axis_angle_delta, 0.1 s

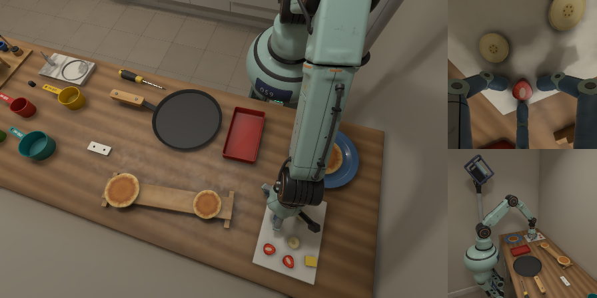R 486 193 11, -1 1 -100, 64 -77 -1, 44, tips 0 -30 133, 26 15 133, -26 15 133. Base. Camera 656 128 723, -33 -22 -92, -48 88 -4

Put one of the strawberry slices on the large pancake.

position: 0.0 0.0 -0.3; gripper: 4.4; thumb: 0.0 0.0 0.0; index: 0.0 0.0 0.0; middle: 0.0 0.0 0.0
base: 0.0 0.0 0.0
